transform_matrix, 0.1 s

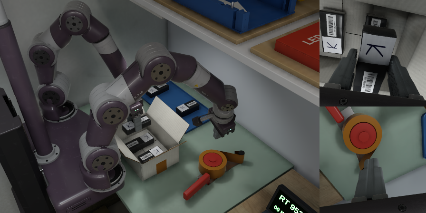R 480 -237 203, 16 25 -95, 12 95 27, 0. L 302 56 140, 6 0 -100, 0 100 0, 49. Base. Camera -146 -864 1027, 41 67 -62, 83 -56 -4
right matrix: -0.979 0.117 0.164 0.480 0.156 0.955 0.253 -0.237 -0.127 0.274 -0.953 0.203; gripper: 0.000
left matrix: -0.998 -0.002 0.062 0.302 -0.001 1.000 0.003 0.056 -0.062 0.003 -0.998 0.140; gripper: 0.049
base: 0.000 0.000 0.000

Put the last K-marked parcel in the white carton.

right matrix: -0.979 0.117 0.165 0.481 0.157 0.955 0.253 -0.237 -0.128 0.274 -0.953 0.203
left matrix: -0.998 -0.001 0.063 0.302 0.000 1.000 0.003 0.055 -0.063 0.003 -0.998 0.137; gripper: 0.045
